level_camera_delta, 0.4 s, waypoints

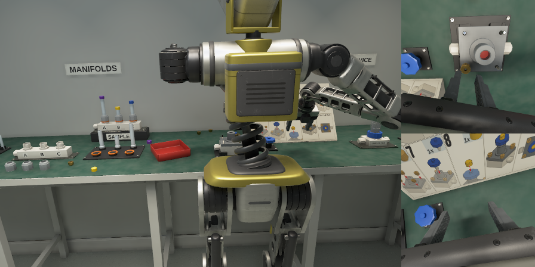R 424 347 1146, 1 85 52, 100 0 -1, 76. L 154 344 1175, 1 100 1, -97 0 24, 28. Base. Camera 451, -1 30 95, 100 3 0

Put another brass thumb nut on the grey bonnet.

R500499500500500500500 L455505555514395487503 B500500500
